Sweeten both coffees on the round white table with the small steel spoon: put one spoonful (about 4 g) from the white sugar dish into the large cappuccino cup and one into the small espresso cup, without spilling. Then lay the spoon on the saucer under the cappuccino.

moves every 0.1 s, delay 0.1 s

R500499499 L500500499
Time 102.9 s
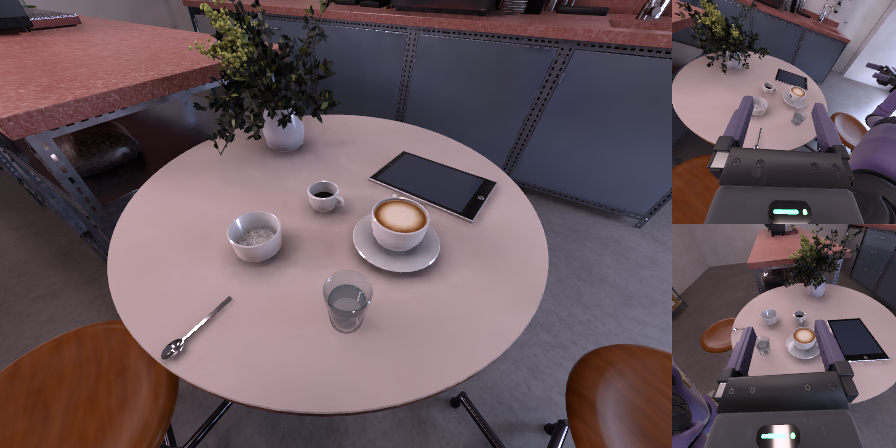C543 R558512293423507563563495577068e594563252 L439505270553507584584486448068e405556222

R500496498 L500496498
R500489498e498491504 L500489497e500490500
R501482498501500500500e496484505 L501482497501500500500e502483500
R501479498e496481504 L501479499e502481499
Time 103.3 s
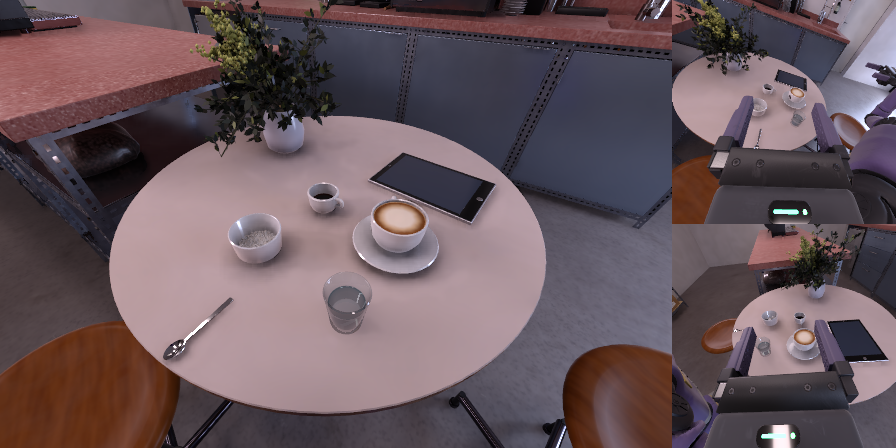C543 R558510293423507563563494577068e594562253 L439503270553507584584486448068e405555223

R500482499e497482503 L500481500e501482499
R499488500e498488502 L499488500e501488499
R500495500499500500500e499495502 L499496500499500500500e500496500
Le500499501
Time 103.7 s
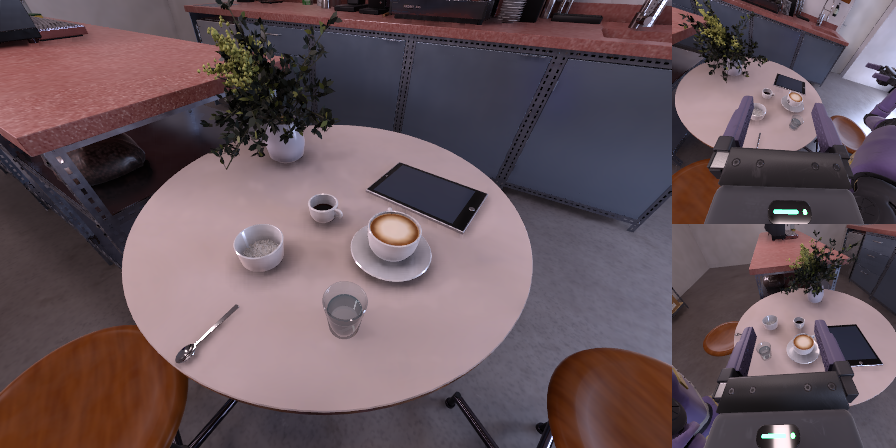C542 R559513294423507563563494577068e593565256 L440506272553507584584486448068e407558223

R500500499
hold
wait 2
L500501500501500501500
L501502504501501504500
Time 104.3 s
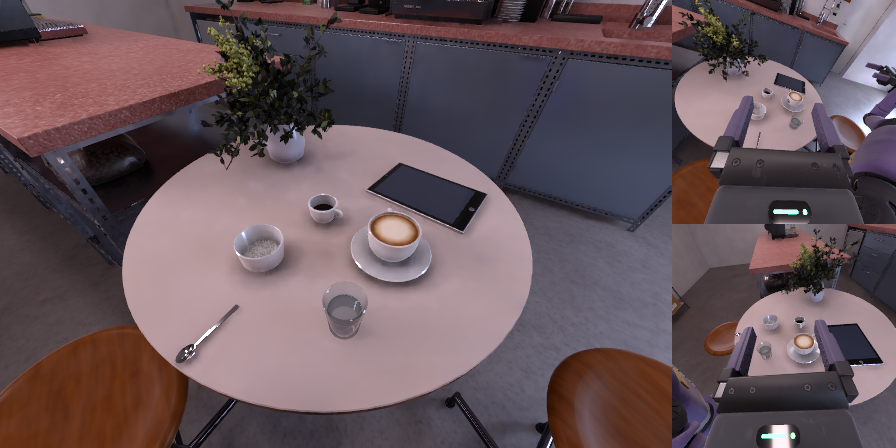C542 R559514295423507563563495577068e593565257 L440507272553508584584485448068e407558224

R500499499 L501504508502503507500
L501507511503505509500e501502508
L502510514504506512500e502503513
L504512518505507516500e502501514
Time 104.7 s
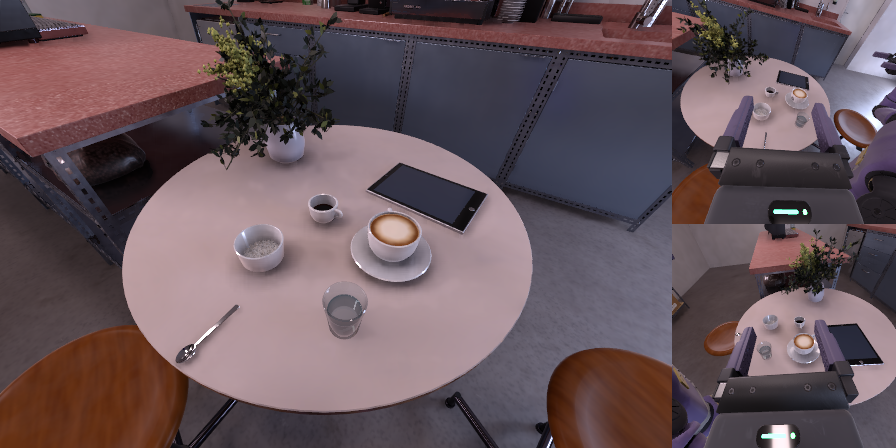C542 R559513295423507563563495577068e593565257 L441509275556510582583495444068e407558225

L507515521506509519500e502500515
L510519524507511522500e503501517
L513522526508514524500e504500519
L517525527509517526500e505499521
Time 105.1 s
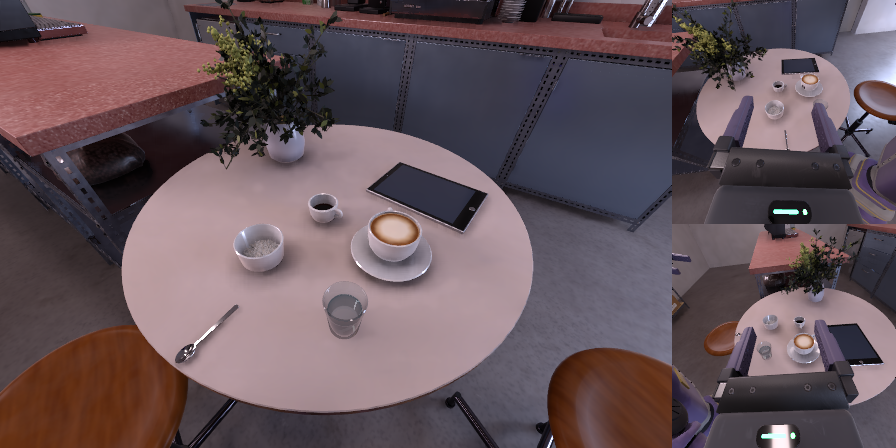C543 R555512293423507563563495577068e590563255 L440514284563520575572522434068e405557230

L521529527511519529500e506498522
L525532526513522531500e506496523
L527535524513525532500e507495524
L528539521514528533500e508493524
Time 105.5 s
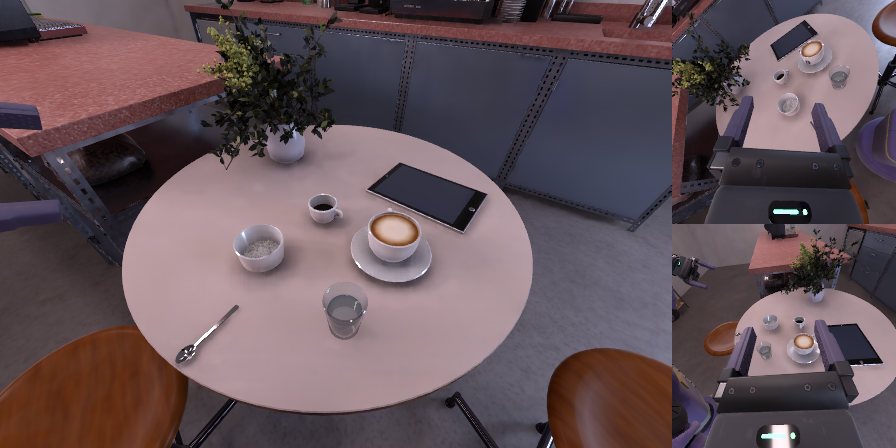C543 R555512293423507563563495577068e590564255 L449527296570538560533557425068e407557240

L528541518515531534500e509492524
L526543514515533534500e510490524
L522544510514535533500e510489522
L517545506512536532500e510488520
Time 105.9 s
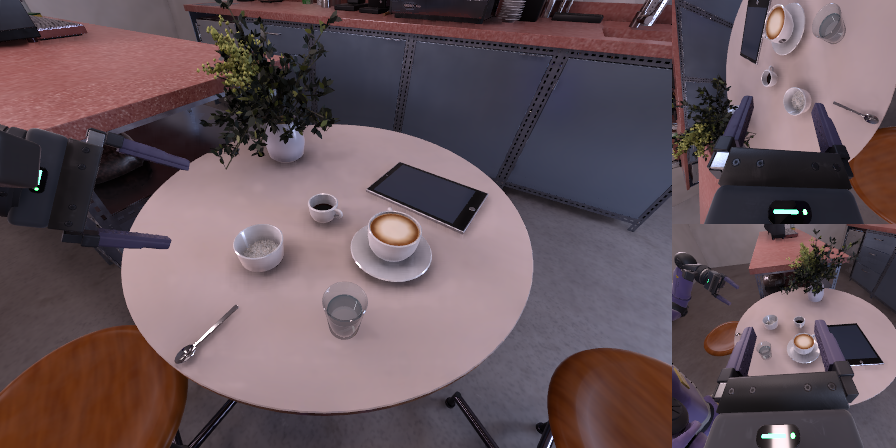C543 R555512293423507563563495577068e590563255 L461545305567563539466572440068e411553250

L511544504511537531500e511486520
L505542502509537529500e510486517
L498538500507535527500e510487515
L493534498505534525500e509487513
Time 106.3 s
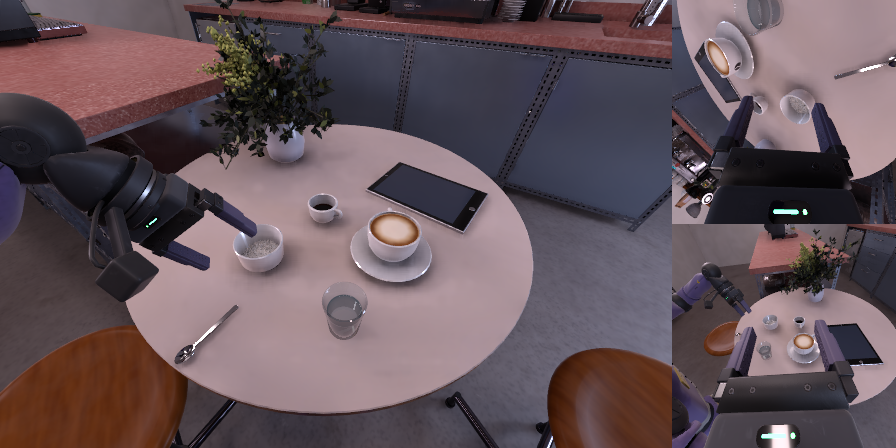C543 R555512293423507563563495577068e590563255 L467565308547586518414550485068e415547258

L489530498502531523500e509487512
L485524498501528521500e508489510
L484519498500524518500e507490508
L485515498499520514500e506491507
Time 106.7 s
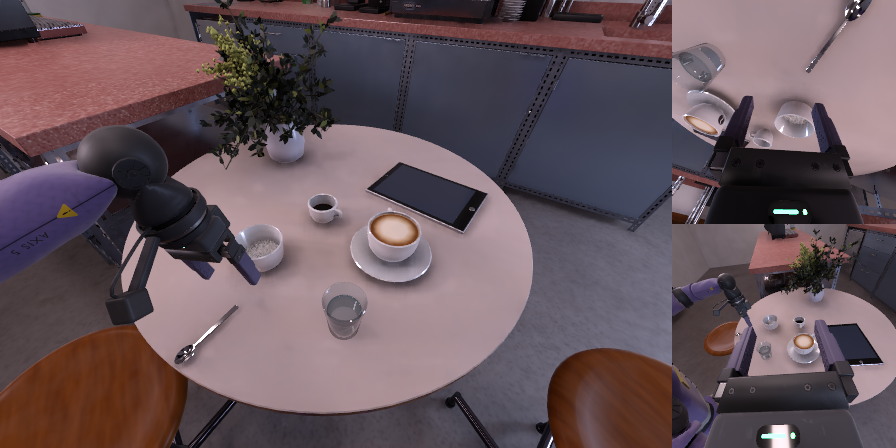C543 R555512293423507563563495577068e590564255 L463577308523597506406520526068e418542262

L487511498498516511500e505493505
L489507498499511509500e505495505
L493504498499507506500
L497501498
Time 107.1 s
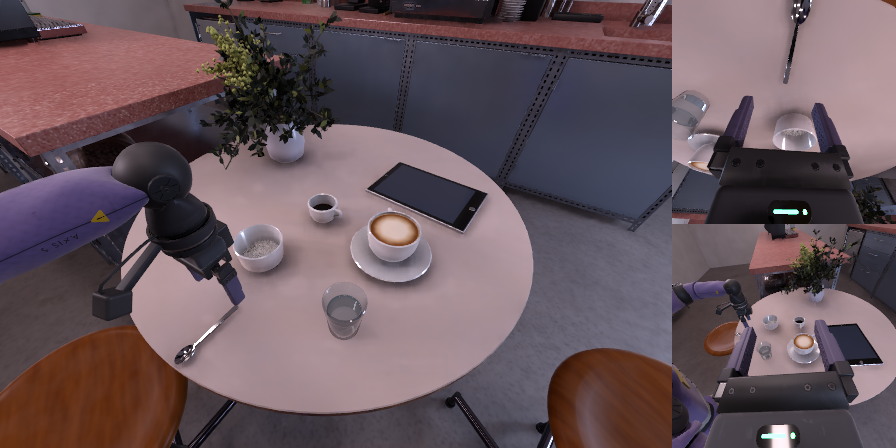C543 R555512293423507563563495577068e590563255 L457584307502600500415501553068e420539264

hold
L499499499
hold
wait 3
L499499497
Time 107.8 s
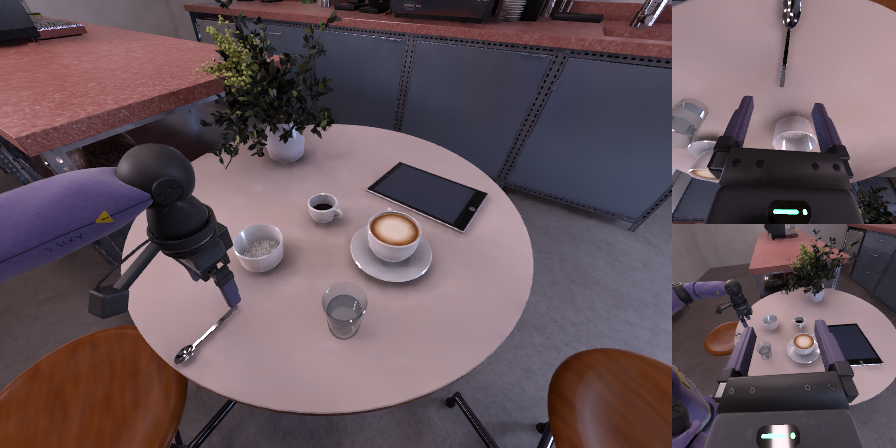C542 R557508294424507564564495577068e591560256 L458580310500600500418500557068e421535267

hold
hold
hold
L500505499500500500490
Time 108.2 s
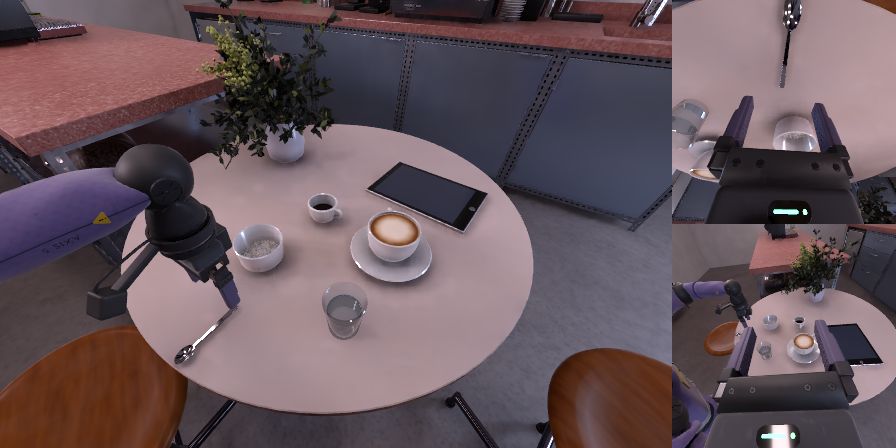C542 R557508294424507564564495577068e591560256 L457580309500600500418500557068e421534267

L500512499501500500467
L499520498
L499525498500500500475
L499522499
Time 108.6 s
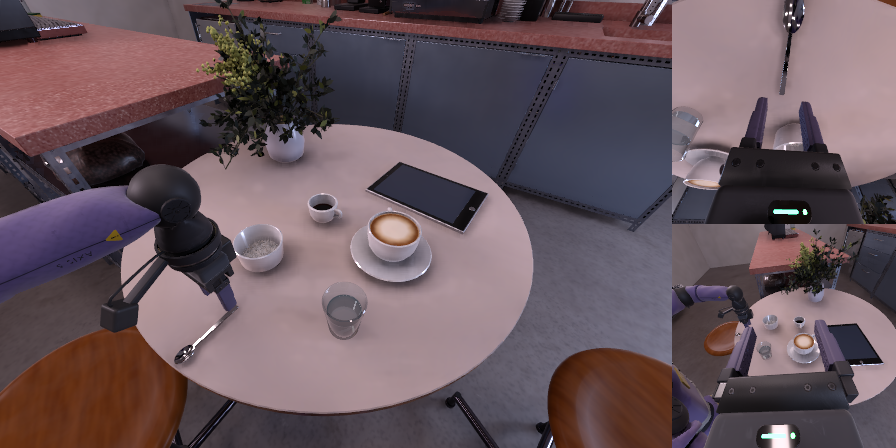C542 R557508294424507564564495577068e591560256 L457587309500600500418500557029e421537266

L500515499
L500507498
hold
L499499499
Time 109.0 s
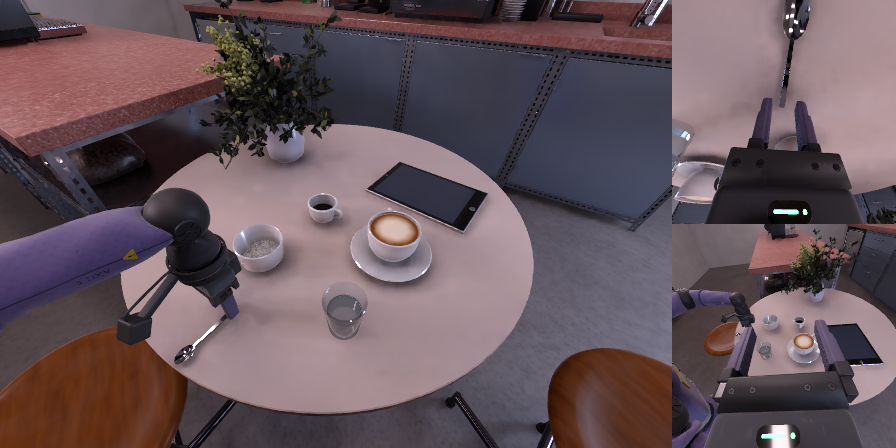C542 R557508294424507564564495577068e591560256 L458593309500600500418500557026e421540266

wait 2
L500502499
L500505499
L500508499
L501510499501500499497
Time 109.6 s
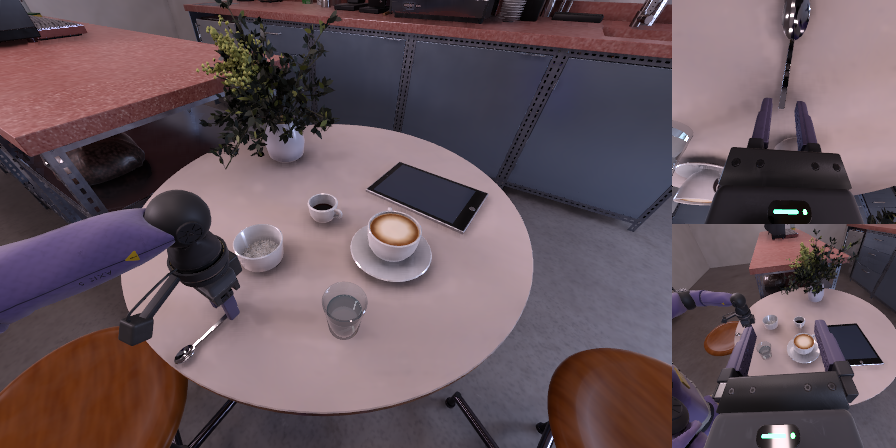C542 R557508294424507564564495577068e591560256 L458594309500600500418500557026e421541266

L501509499
L500506499500500500500
L500504499
L500504499500500500477
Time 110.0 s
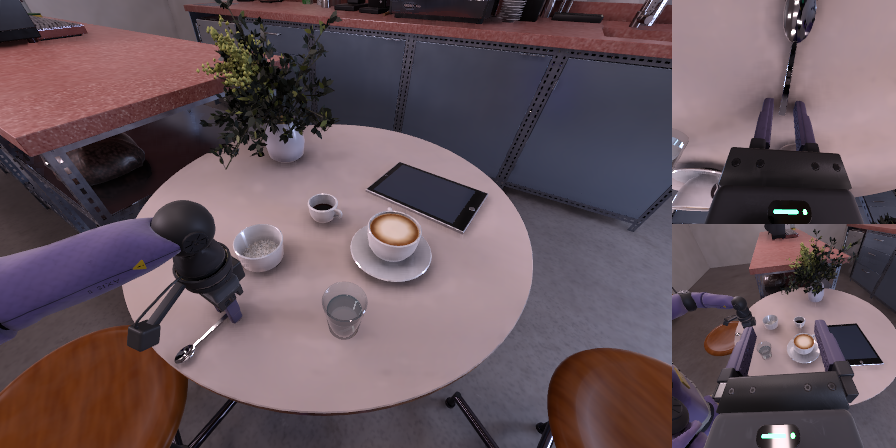C542 R559513294423507563563495577068e593564256 L460602309500600501417500556023e424547265

hold
hold
hold
hold
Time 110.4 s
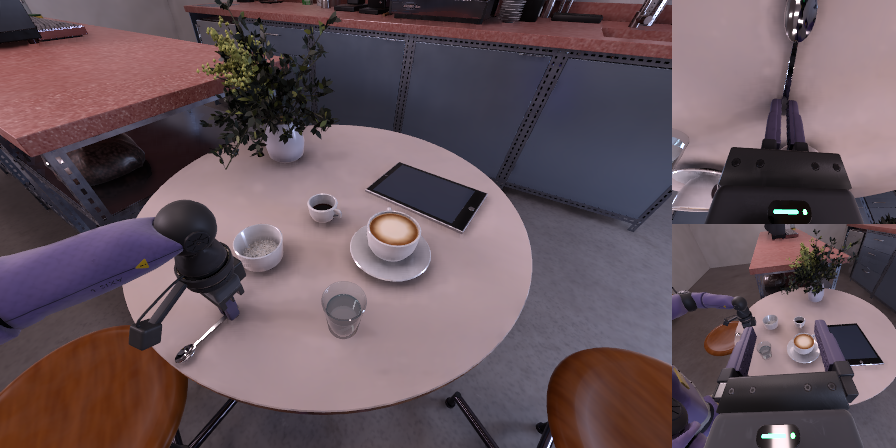C542 R558513295423507563563495577068e593565257 L460602309500600500417500556006e424548266

hold
L499501500500498500500
L499496500500496500500
L500489499500493499500
L500483498500491500500
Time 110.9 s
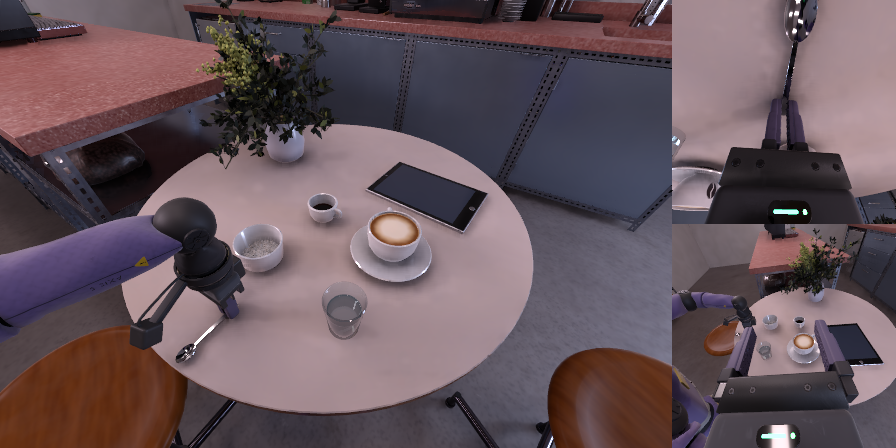C543 R554511293423507563563495577068e589563254 L456599307500600500415500552006e420545264

L500485498500492500500
L500490498500493500500
L500494499500483500500
L500497499500472500500
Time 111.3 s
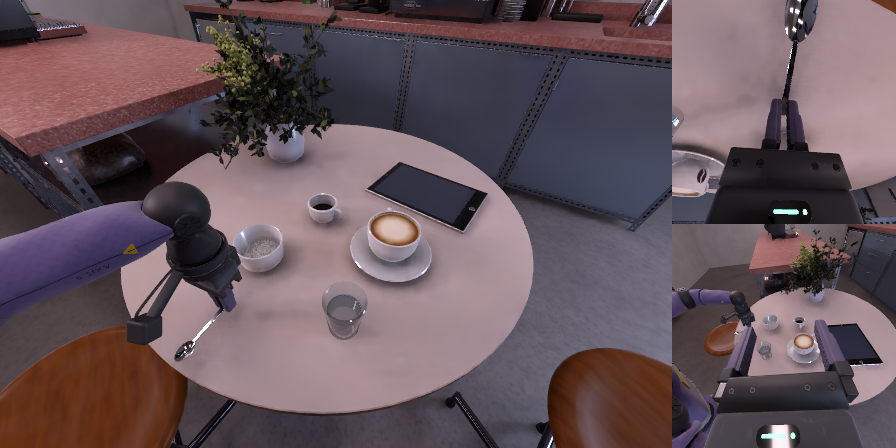C542 R557508294424507564564495577068e591559256 L459591310500600500410500543006e422540267

L500499499500462500500
L499500499500456500500
L499500498500453500500
L499500498500453500500
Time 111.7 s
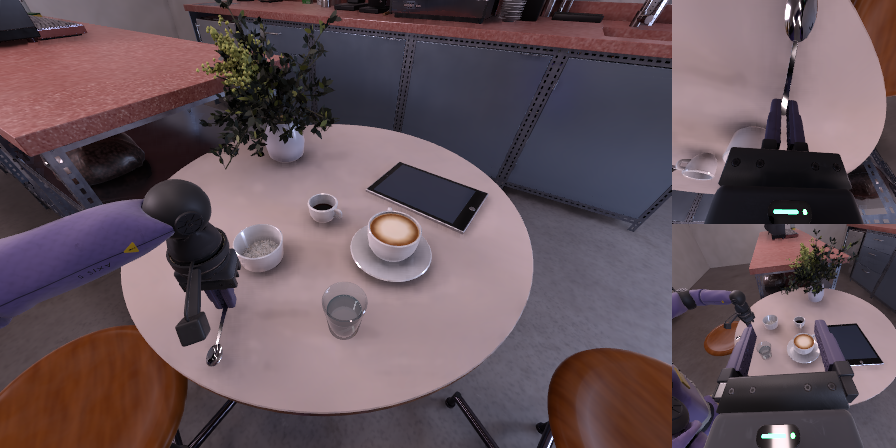C542 R557508294424507564564495577068e591559256 L459590310500600500402500482006e422540267

L499500499500453500500
L500499499500452500500
L500499499500452500500
L499500498500453500500
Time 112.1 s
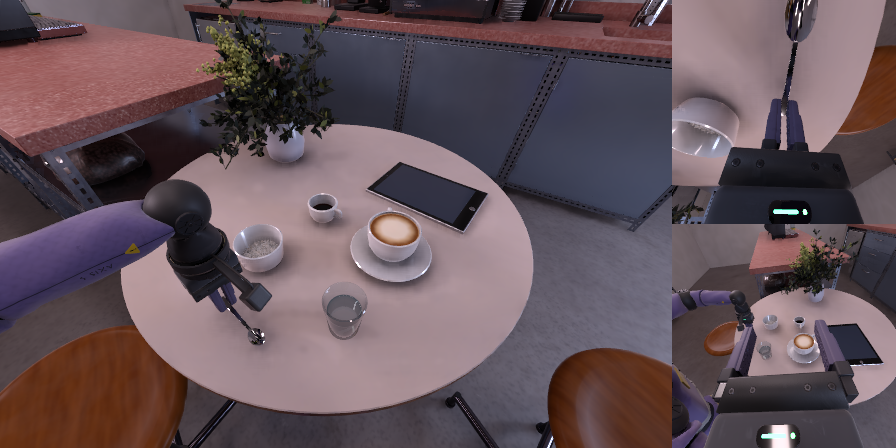C542 R557508294424507564564495577068e591559256 L459590310500600500438500421006e422542267

L499500498500453500500
L499499499500453500500
L500499499500458500500e502499502
L501499499500466500500
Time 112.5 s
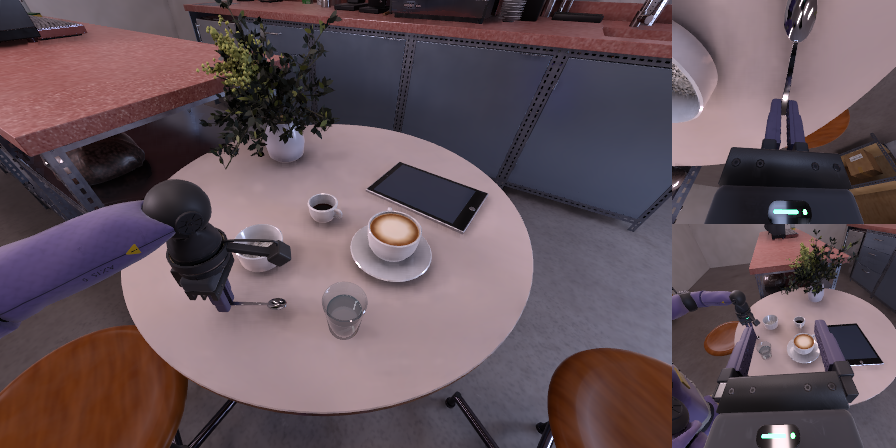C542 R557508294424507564564495577068e591559256 L459590310500600500504500400006e422543267

L504499499501477500500
L508500500500485500500
L514500501500487500500
L518499502500485500500
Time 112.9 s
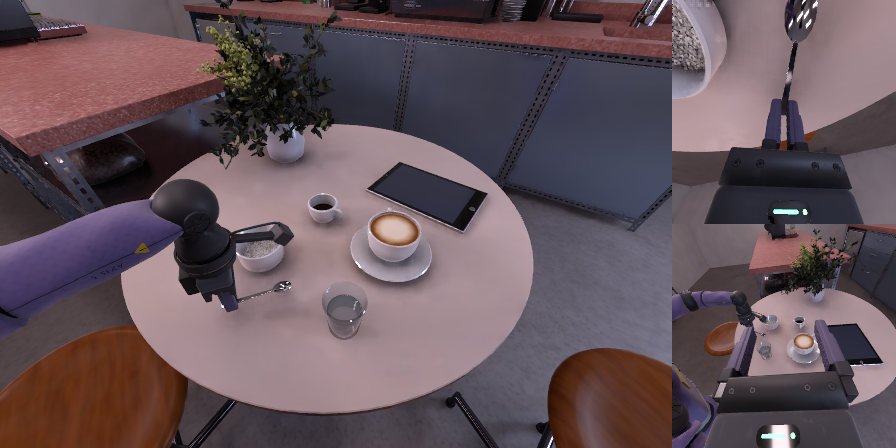C542 R557508294424507564564495577068e591560256 L461590310500600500534500406006e423543268

L520499503500484500500
L520500503500483500500
L521503503501483500500
L521505503501485500500
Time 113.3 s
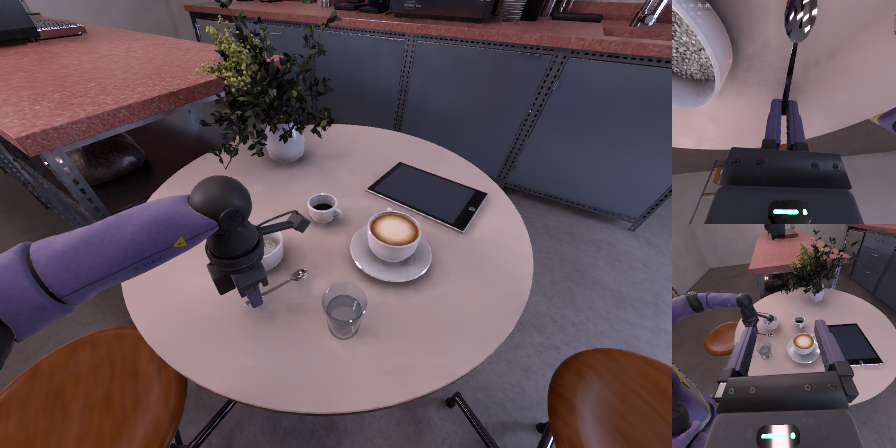C542 R557508294424507564564495577068e591559256 L470591312499600499559500419006e429543272

L517508502500489500500
L510510501500494499500
L504510499501497499500
L501509499501499500517
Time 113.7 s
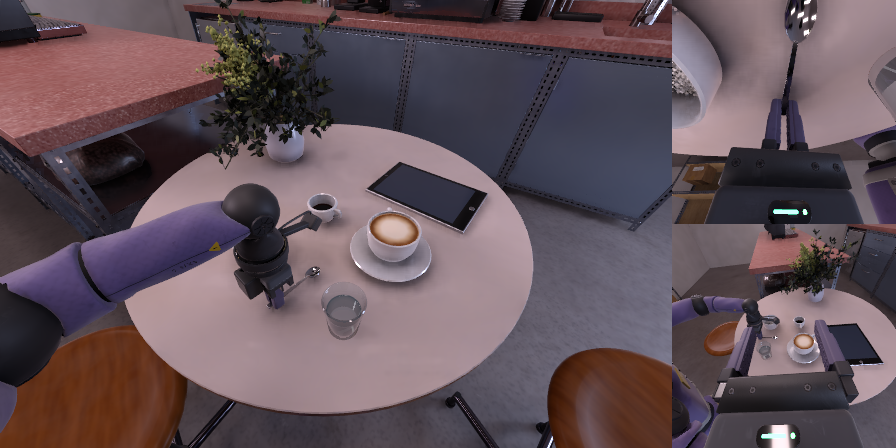C543 R554511292423507564563495577068e588563254 L474598311500600499570500429006e433549272

hold
hold
hold
hold
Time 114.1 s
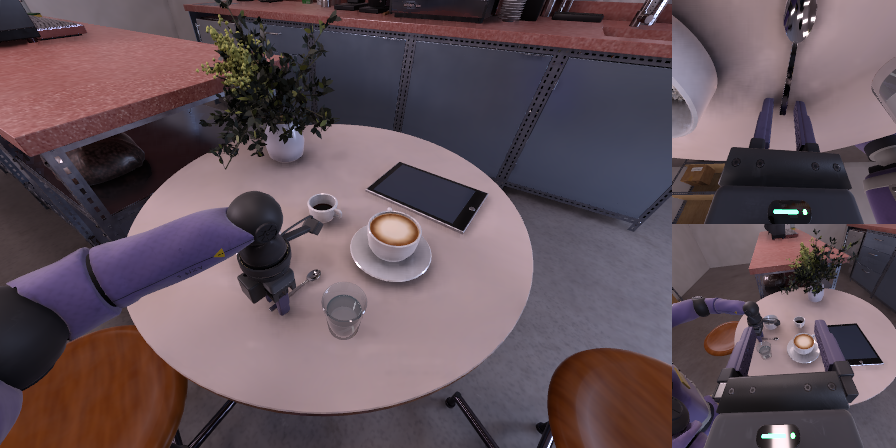C543 R554511292423507563563495577068e588563254 L474600311499600500570500429023e434550272

hold
L500498498503500496500
L500496498507500493500
L499495499510500490500
L499496499512500488500
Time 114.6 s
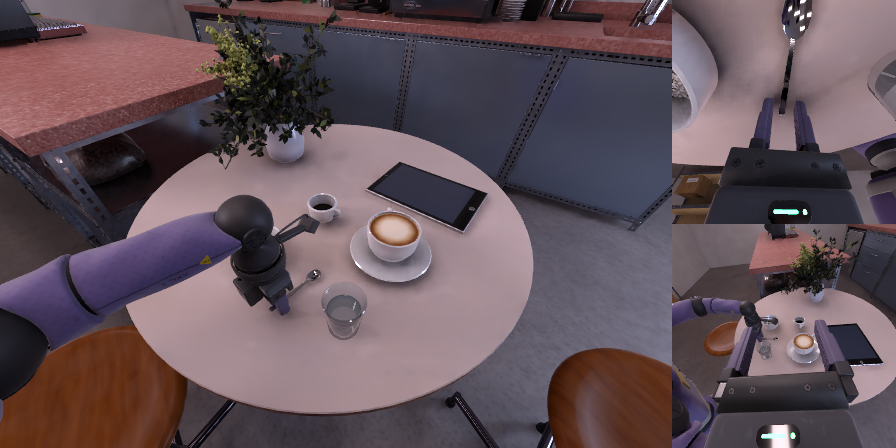C543 R554511292423507563563495577068e588563254 L474599311506600507570500429023e430550270

L499498499512499487500
L499498499513499487500
L499498499513500487500
L499498499513500487500
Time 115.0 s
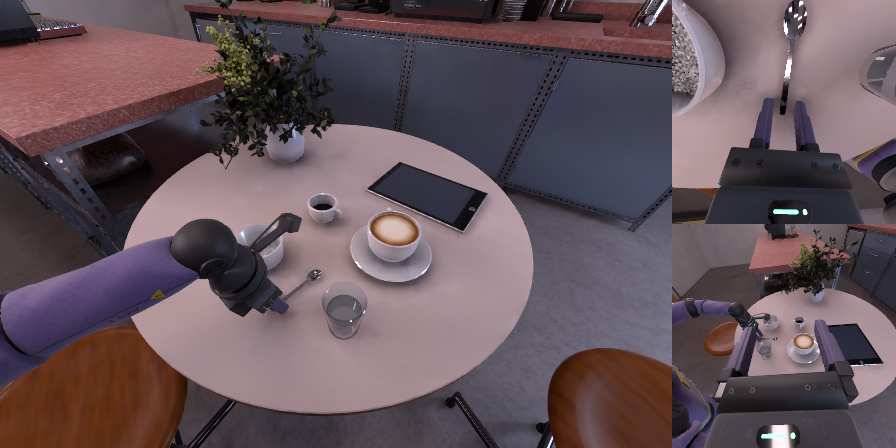C542 R557508294423507564564495577068e591559256 L477595313523594523571500429023e423550265

L499498498513500487500
L499498498513500487500
L499498499513500487500
L499497499513500488500
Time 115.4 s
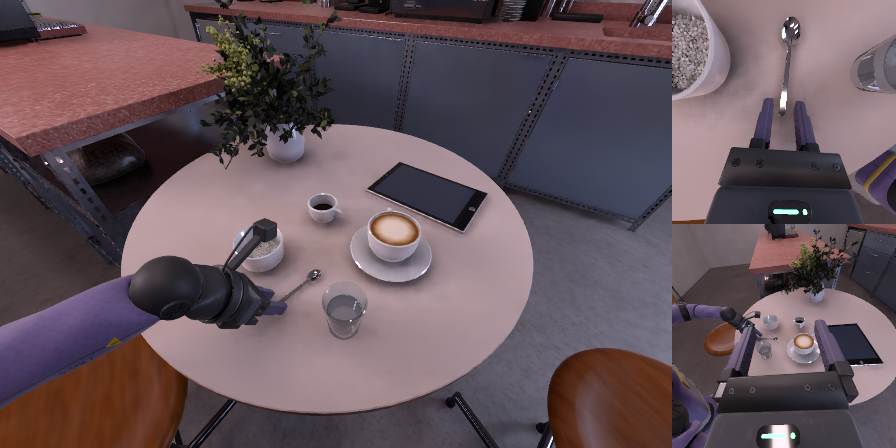C542 R557508294423507564564495577068e591560256 L477594313543580543570500429023e416554256

L499497498513500488500
L499497498512500487500
L498498497510500489500
L498498498508500492500
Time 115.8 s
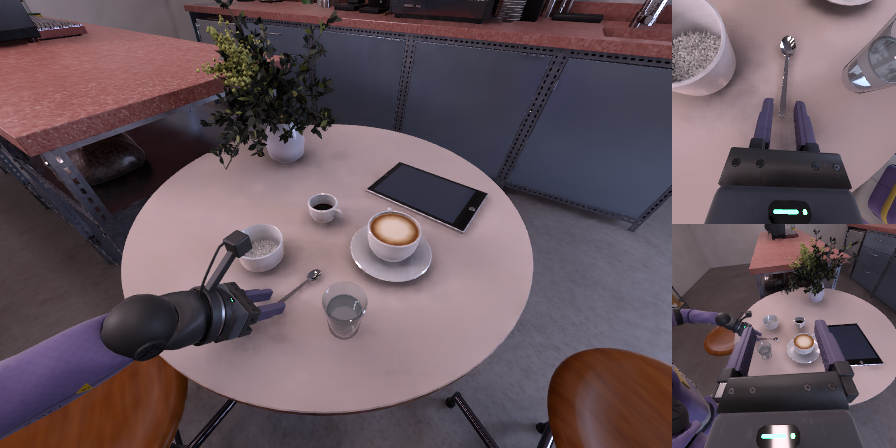C542 R559513294423507563563495577068e593564256 L479598312556561556571500430023e414562245

L499498499505500496500
hold
hold
L501502499
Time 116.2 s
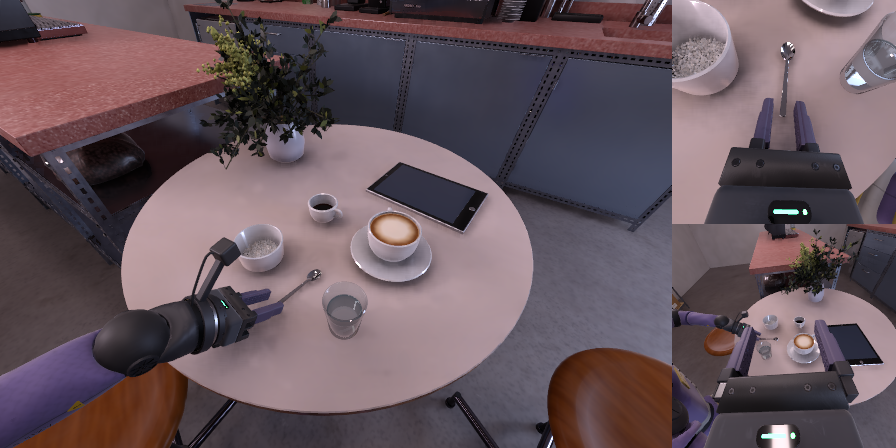C543 R555512293423507563563495578068e590563255 L475596311559555560571500430023e410562241

L502505500
L502506500
L502505500
hold
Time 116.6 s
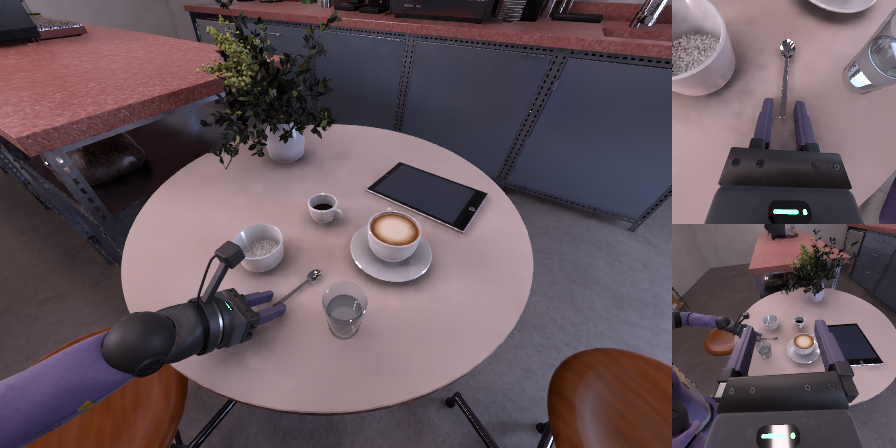C543 R555512293423507563563495577068e590563255 L476599311559555559571500430023e411563241

hold
hold
L500500499500500499476
hold
hold
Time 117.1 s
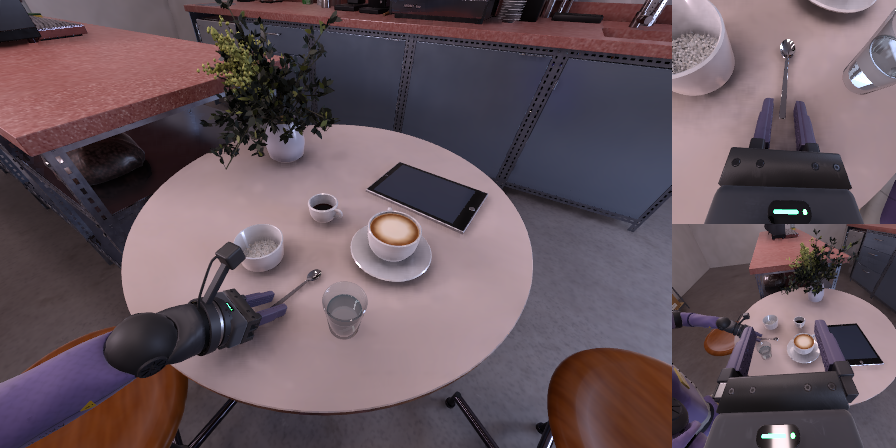C542 R559513294423507563563495577068e593564256 L479600313559554559571500429023e414565243

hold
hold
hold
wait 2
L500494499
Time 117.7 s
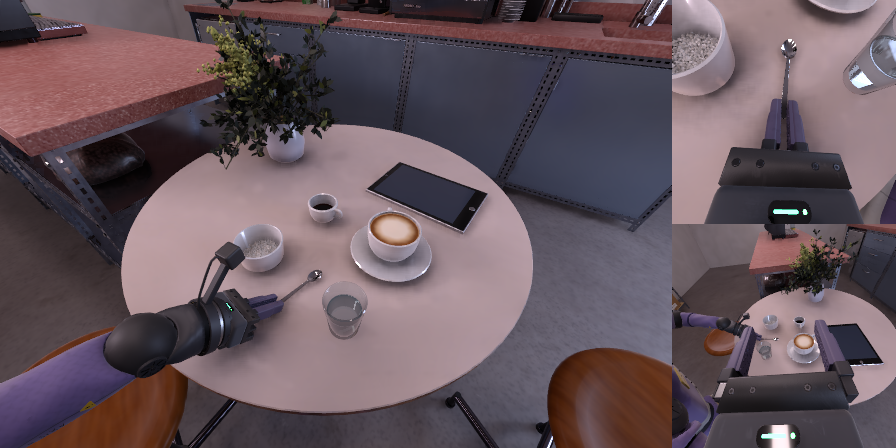C542 R559513294423507563563495577068e593564256 L479600313559554560571500430007e414565243

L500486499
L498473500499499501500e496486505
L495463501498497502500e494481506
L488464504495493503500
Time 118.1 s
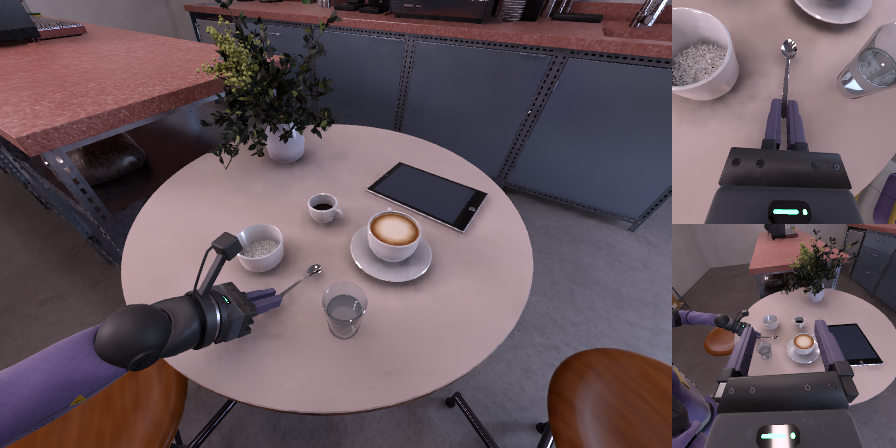C543 R555512293423507563563495578068e590563255 L476595311559555559571500430007e410561242

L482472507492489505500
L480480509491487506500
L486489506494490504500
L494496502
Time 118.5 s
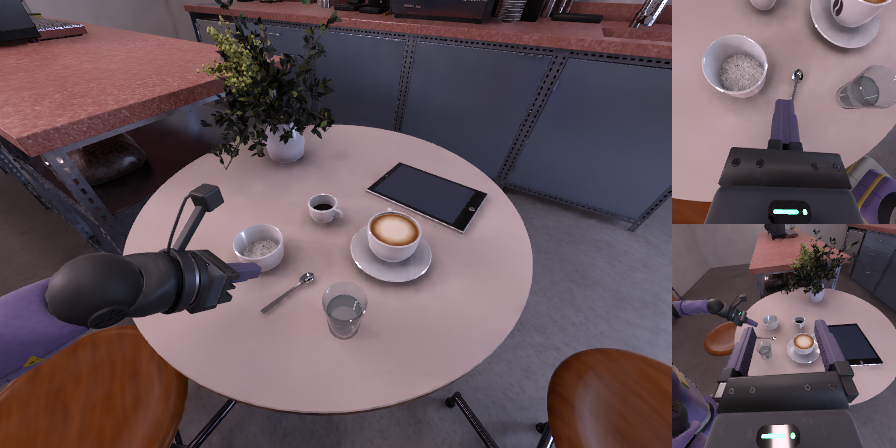C542 R559513294423507563563495577068e593565256 L473582315548564561579499439000e412555247

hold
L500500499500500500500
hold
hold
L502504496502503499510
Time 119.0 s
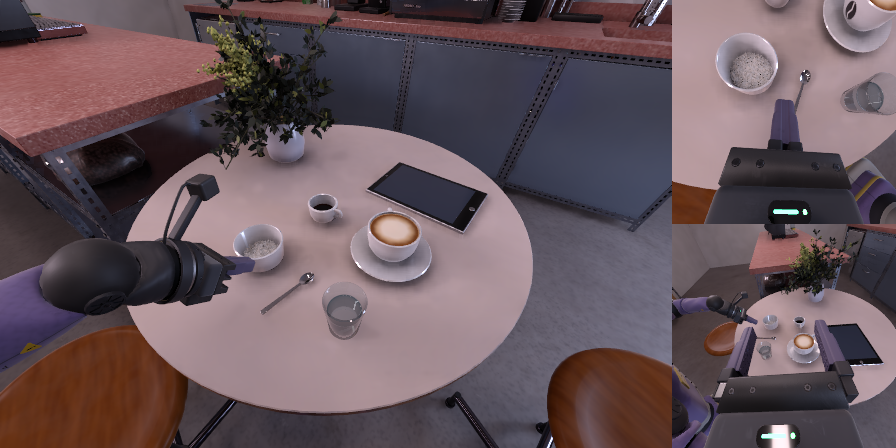C542 R559513294423507563563495577068e593565256 L471581317542567561583498445000e412554247

L504509492504507497519
L506515489506510495500
L507520487508512495512
L506525488507511496500
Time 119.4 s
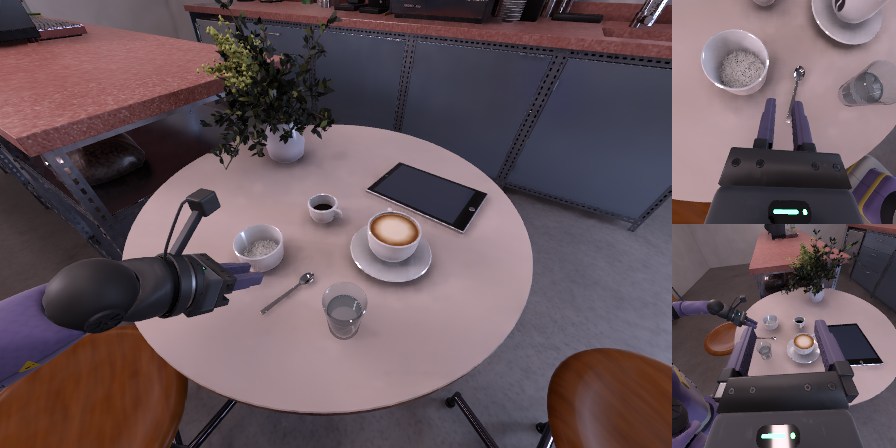C542 R559513294423507563563495577068e593565256 L473585314550562560578498437019e411556244

L505527491505508496500
L503523495503504498500
L501515497
L500507498
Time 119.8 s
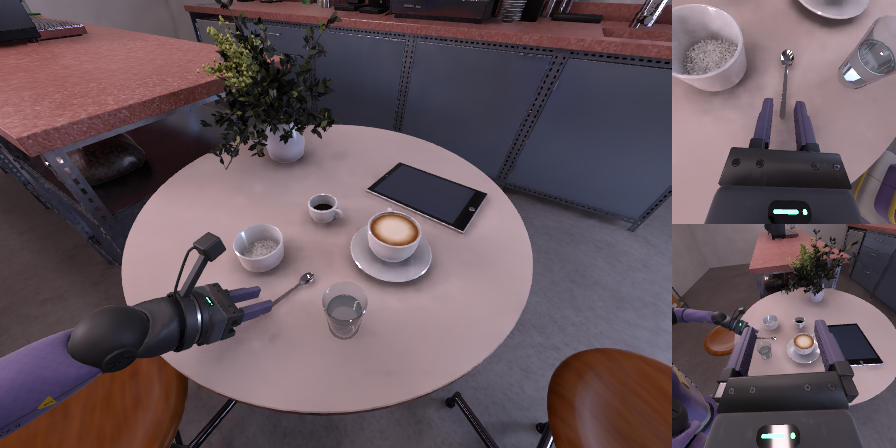C542 R559513294423507563563495577068e593565256 L475595311560555558570500428024e411561240

hold
hold
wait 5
L500502499
L500505499
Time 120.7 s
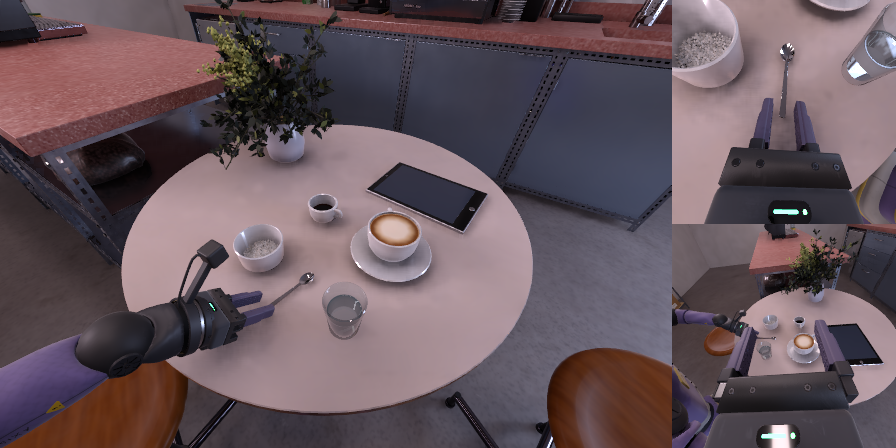C542 R559513294423507563563495577068e593565256 L475597311560555558569500428024e412561240

L501506499
L501506499
hold
hold
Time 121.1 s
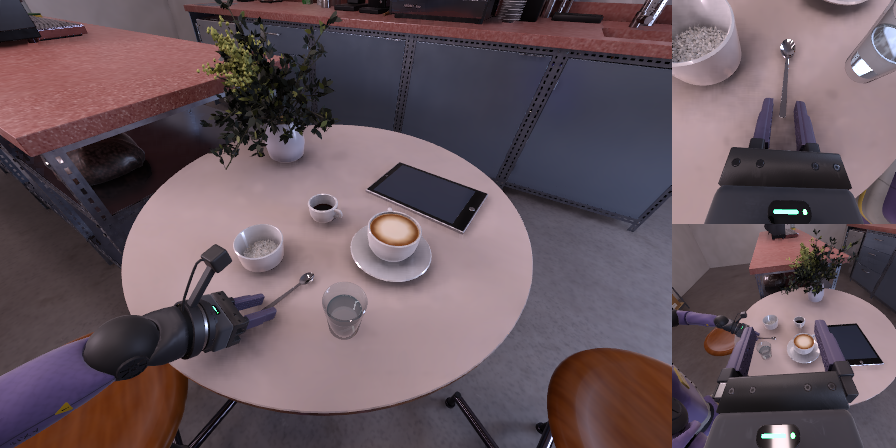C542 R559513294423507563563495577068e593565256 L475600311560555558569500428024e412563240

L499501498500500500476
hold
hold
hold
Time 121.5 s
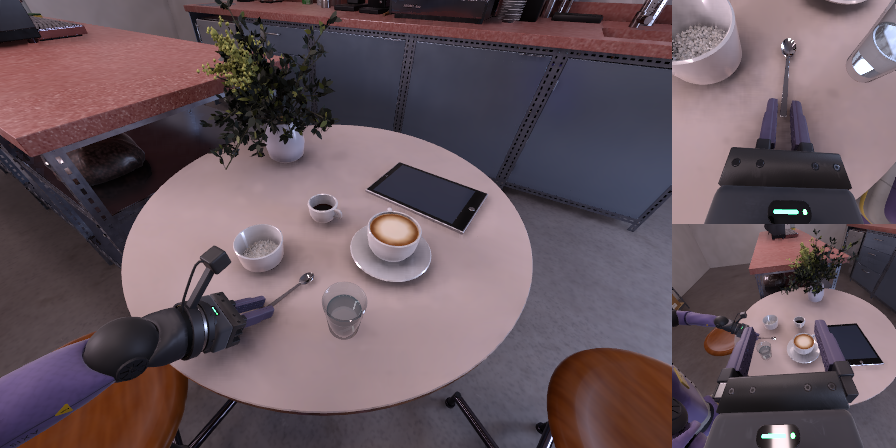C542 R559513294423507563563495577068e593565256 L475600311560554558569500428008e412563240

L501501499
hold
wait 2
L501494499
L500486499
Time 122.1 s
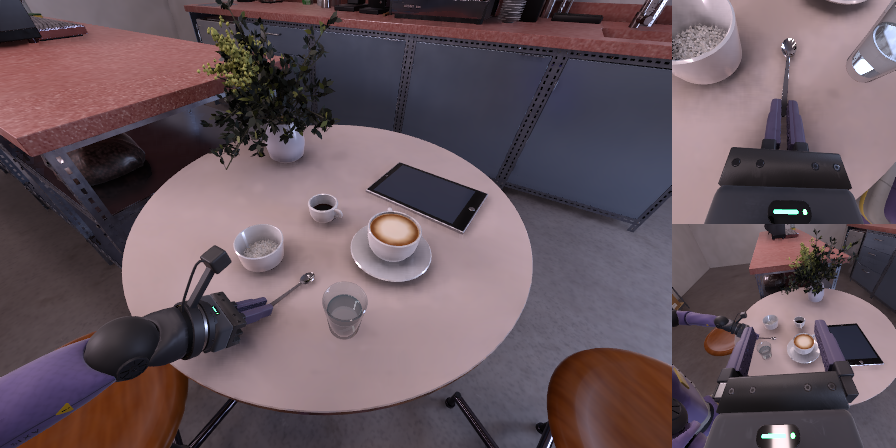C542 R559513295423507563563495577068e593565256 L475600311560554558569500428007e412563240

L498472500499499500500
L496462501498497501500
L491464504495492503500e496483507
L486472508493488505500
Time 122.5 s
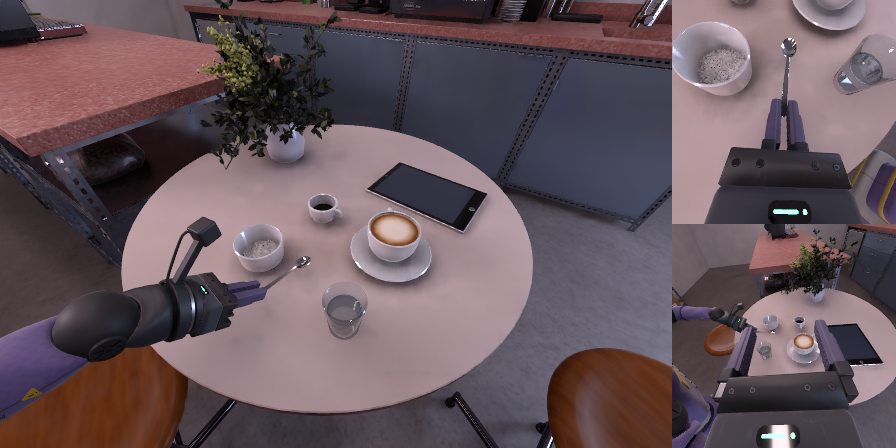C543 R555512293423507563563495577068e590564255 L470586311557557559572499431007e407557239

L484480511492487506500
L484485512491486507500
L485487512490485507500
L486489513490486507500
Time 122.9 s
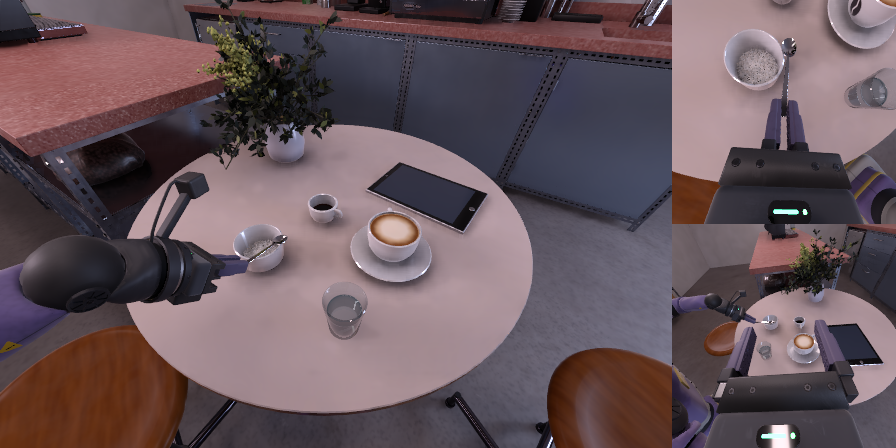C543 R555512293423507563563495577068e590564255 L464578316538570560585499447007e408552244

L488495514490487507500
L491502514489489507500
L496509511489494506500
L500514508490498505500
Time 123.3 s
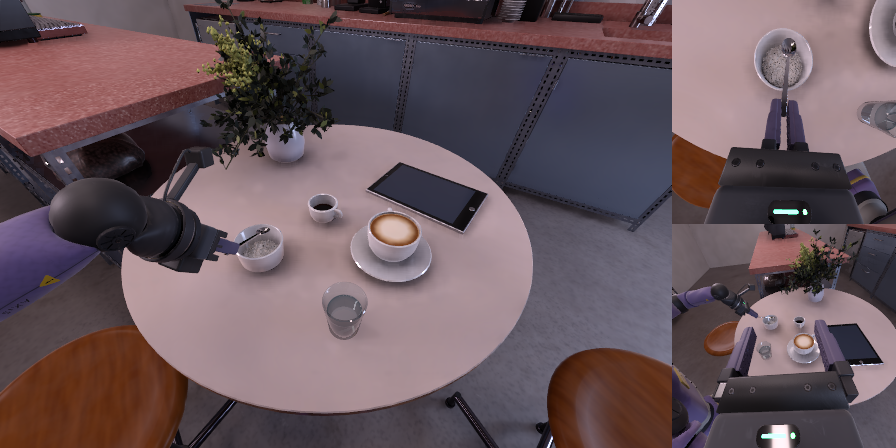C543 R555512293423507563563495577068e590564255 L459577322521583553593500463007e412549254

L502514505492500504500
L501510502494500503500
L500506501496500502500
L500505500497500501515
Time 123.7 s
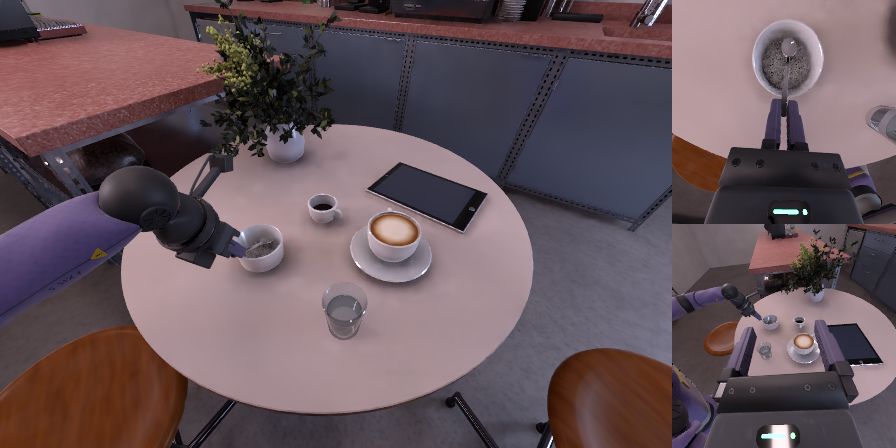C543 R555512293423507563563495577068e590564255 L460583324515589543593501464007e417549260

hold
L500500499
L500499499500500500500
hold
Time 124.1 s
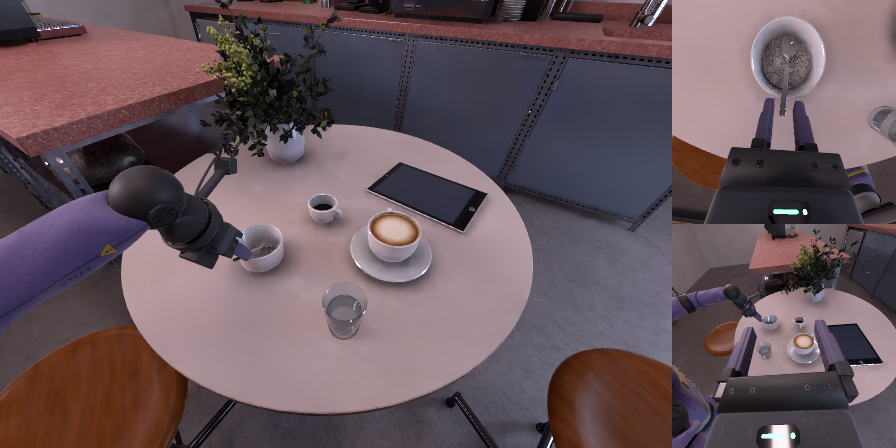C543 R555512293423507563563495577068e590563255 L460584325515590541593501464022e419549261

hold
hold
L500500499502500499500
L500502500505500498500
L500503501508501496500
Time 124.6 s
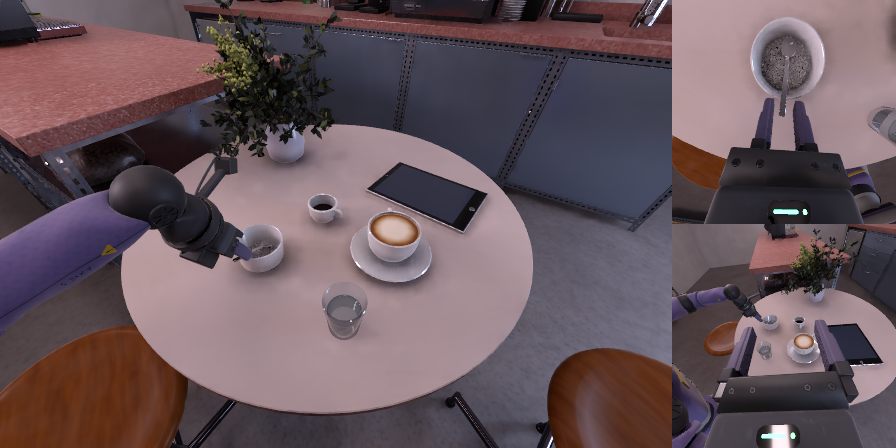C543 R555512293423507563563495577068e590564255 L460584325515590541593501464022e419549261

L501503502510501495500
L501503501508500496500
L500502500506500497500
hold
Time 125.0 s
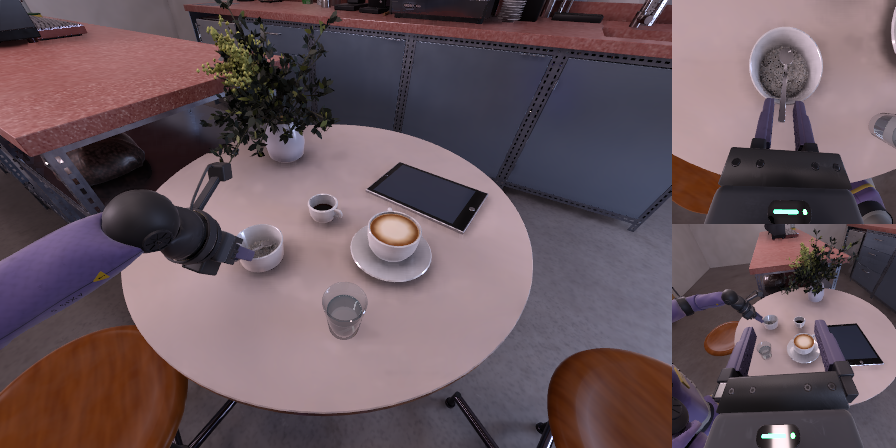C543 R555512293423507563563495578068e590564255 L461586326521583552593500463022e416552257

hold
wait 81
L499499498
L498499497500500500478
hold
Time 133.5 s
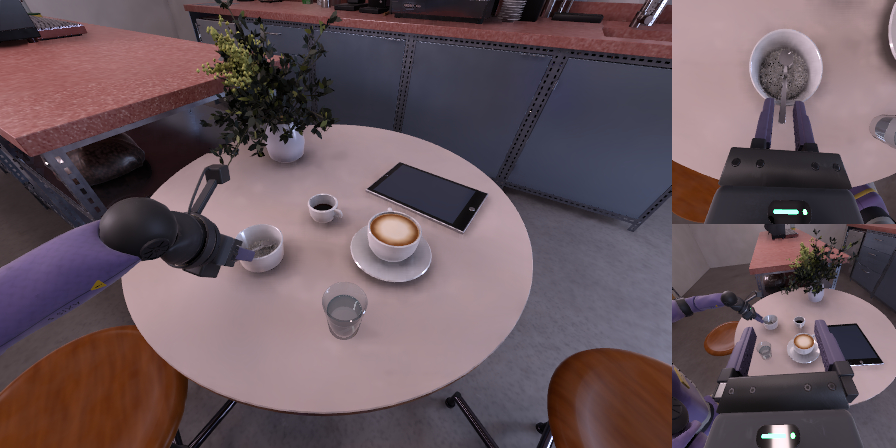C543 R555512293423507563563495577068e590564255 L461586326522581554593500463022e415553256

hold
hold
L499498499
L499494498
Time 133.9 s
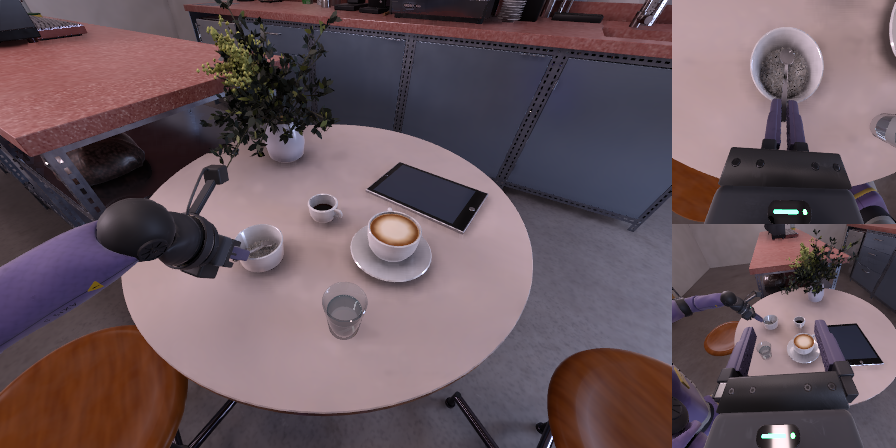C543 R555512293423507563563495577068e590564255 L460586326522581554593500463006e415553256

L499489497499500501500
L498485496494500503500
L498483495489500504500
L499484496486500505500
